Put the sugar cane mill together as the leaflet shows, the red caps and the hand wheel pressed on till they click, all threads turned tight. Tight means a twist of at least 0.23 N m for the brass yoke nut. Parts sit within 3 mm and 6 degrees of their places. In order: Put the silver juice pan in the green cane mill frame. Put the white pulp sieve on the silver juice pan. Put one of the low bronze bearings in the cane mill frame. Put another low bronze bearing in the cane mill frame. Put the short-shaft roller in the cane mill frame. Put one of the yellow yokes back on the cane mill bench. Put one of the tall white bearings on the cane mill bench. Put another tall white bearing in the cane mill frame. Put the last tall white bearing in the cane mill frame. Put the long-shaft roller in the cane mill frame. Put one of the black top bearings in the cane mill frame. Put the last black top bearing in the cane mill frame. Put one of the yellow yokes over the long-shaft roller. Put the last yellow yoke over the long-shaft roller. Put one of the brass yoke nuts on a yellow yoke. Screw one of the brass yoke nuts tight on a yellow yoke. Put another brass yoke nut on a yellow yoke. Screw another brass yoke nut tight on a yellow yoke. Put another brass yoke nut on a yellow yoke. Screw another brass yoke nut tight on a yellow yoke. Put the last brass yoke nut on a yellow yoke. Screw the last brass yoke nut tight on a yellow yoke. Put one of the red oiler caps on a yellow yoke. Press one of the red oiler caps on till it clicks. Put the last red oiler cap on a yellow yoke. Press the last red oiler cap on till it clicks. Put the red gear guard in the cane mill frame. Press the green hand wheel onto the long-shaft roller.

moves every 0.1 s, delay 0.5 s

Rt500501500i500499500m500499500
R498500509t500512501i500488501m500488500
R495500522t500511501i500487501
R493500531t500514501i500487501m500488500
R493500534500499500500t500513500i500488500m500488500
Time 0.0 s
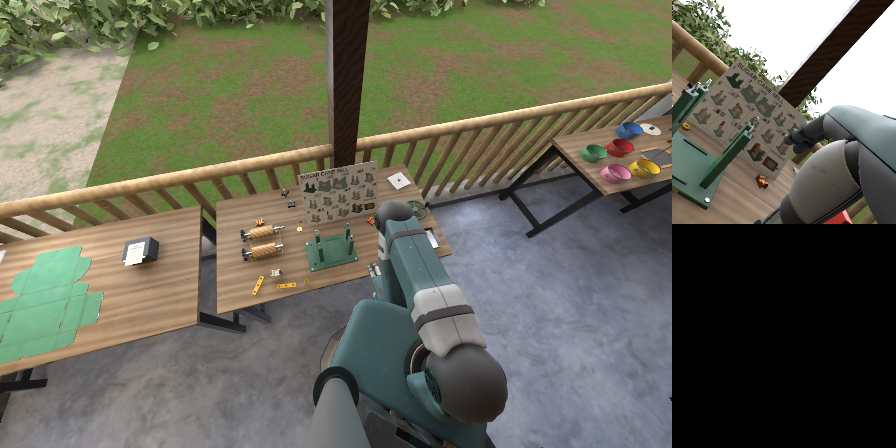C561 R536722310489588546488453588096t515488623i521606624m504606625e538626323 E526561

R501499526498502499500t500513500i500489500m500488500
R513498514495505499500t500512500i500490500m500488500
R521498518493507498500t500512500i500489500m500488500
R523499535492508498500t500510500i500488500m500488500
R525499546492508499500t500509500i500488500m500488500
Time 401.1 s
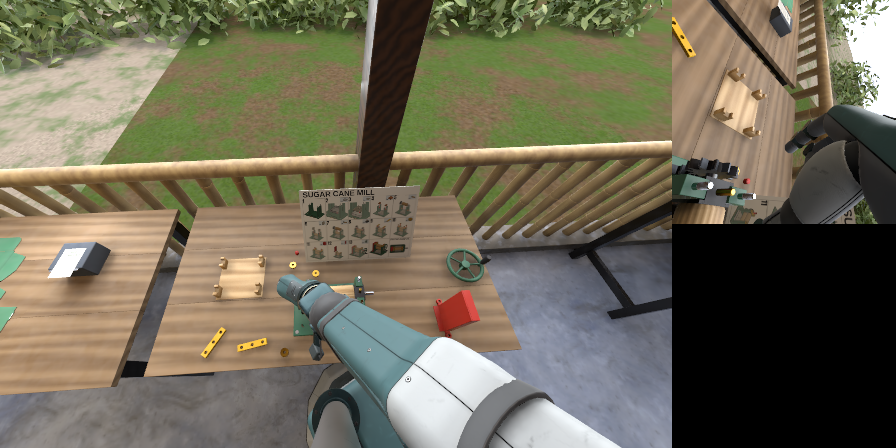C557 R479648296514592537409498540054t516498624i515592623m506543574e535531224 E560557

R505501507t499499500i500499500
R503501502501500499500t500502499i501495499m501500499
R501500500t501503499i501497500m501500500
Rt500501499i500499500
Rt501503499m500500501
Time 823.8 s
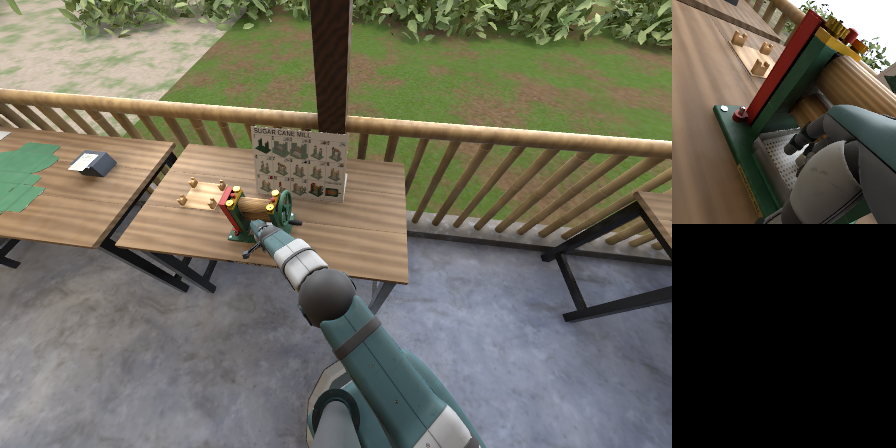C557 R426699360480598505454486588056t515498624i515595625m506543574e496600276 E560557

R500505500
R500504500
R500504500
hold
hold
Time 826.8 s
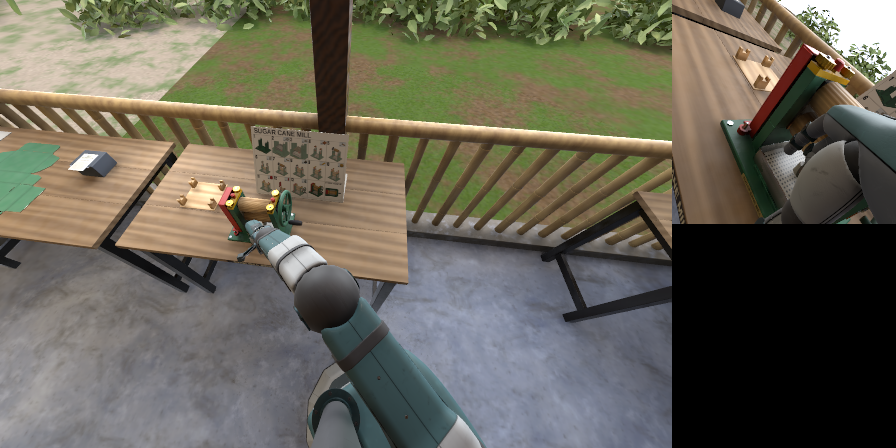C557 R426689352479598505453486587056t515498624i515595625m506543574e497587272 E560557

R508481468500498500500
R513477462500498500500
R518474462500498499500
R522472464
R524472466
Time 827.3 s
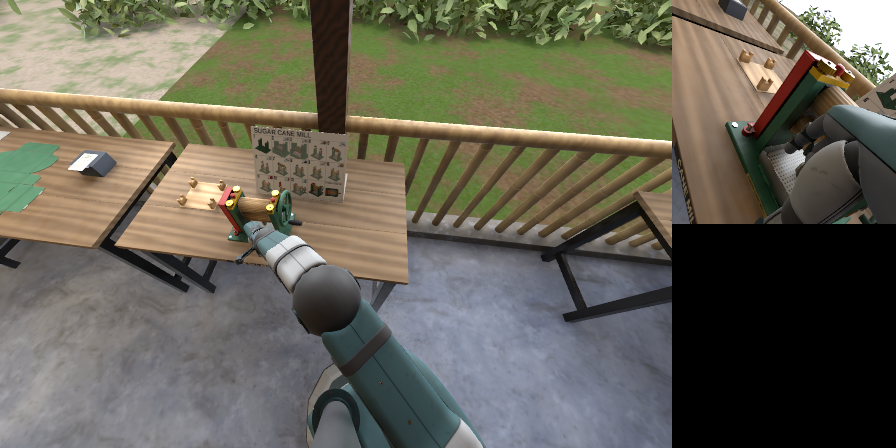C557 R426687348479598504452486586062t515495625i515599625m506543574e497585271 E560557

R523473469499500500500
R518479476
R513486484
R506493492
R502498498
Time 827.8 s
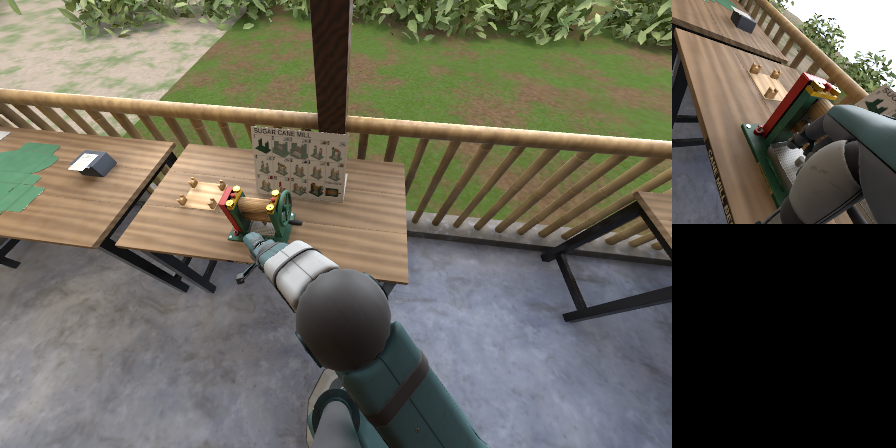C557 R435673330479598504449485585070t515489623i515604624m506543574e502564261 E560557

hold
hold
hold
hold
hold
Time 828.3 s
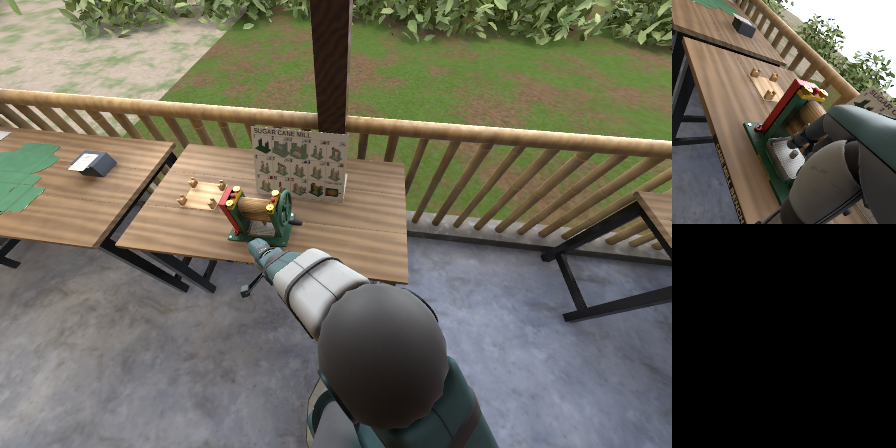C557 R442665321479598504449486585070t515488623i515604624m506543574e509552253 E560557

hold
hold
hold
hold
hold
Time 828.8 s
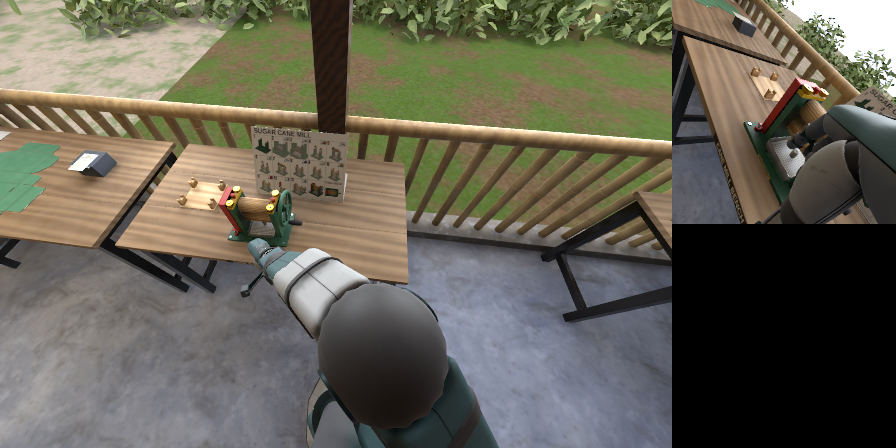C557 R442665321479598504449486585070t515488623i515604624m506543574e509552253 E560557

hold
hold
hold
hold
hold
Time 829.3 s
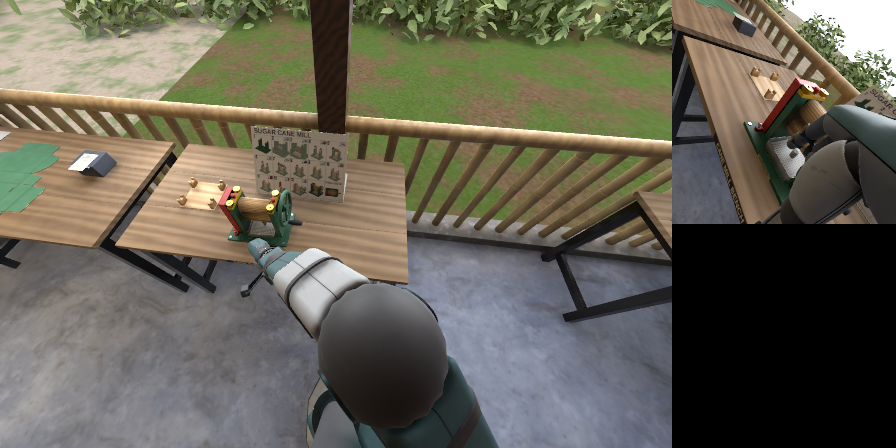C557 R442665321479598504449486585070t515488623i515604624m506543574e509552253 E560557

done
